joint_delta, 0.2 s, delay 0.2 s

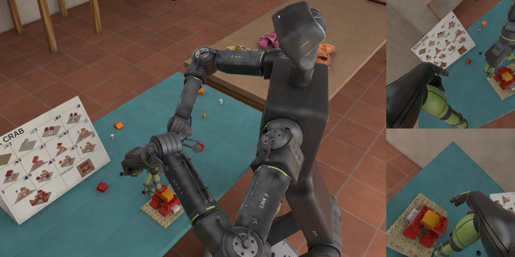R joints 80 12 -111 96 -128 36 -141, 411 109 105, 1 0 -100, 43 90 1, 96, tips 15 -11 123, 24 105 124, 6 106 125, -10 40 66, -22 39 59. L joints 58 82 -43 128 84 -70 20, 401 288 335, 0 0 -100, -90 44 0, 72, tips 15 12 123, 15 -105 124, 6 -44 74, -10 -40 66, -22 -40 59. Torso joints 476. Base. Camera 105 981 1164, 17 -74 -65, -97 -25 4

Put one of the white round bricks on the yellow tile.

R516601523598451559583460t499526502i500474501m500478500r500500499l500500500 L501499500501499498502499t500500500i500500501m500500500r500500500l500500500 B500500500
